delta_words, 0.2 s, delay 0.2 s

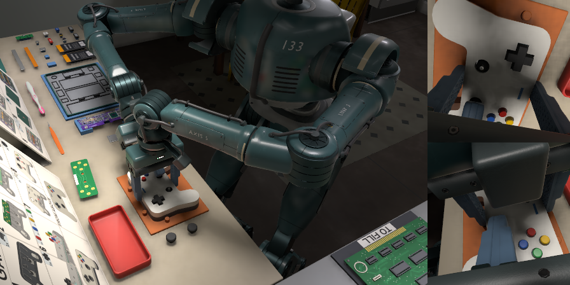R -89 673 705, 42 58 -70, -85 -1 -52, 0. L -91 689 668, -1 100 0, -85 -1 -53, 77. Base. Camera 725, 3 64 77, 100 -5 0

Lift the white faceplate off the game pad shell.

R left 1 down 9 away 2 tipaway 1 open 1 L left 1 up 9 tipaway 0 close 10 B500500500
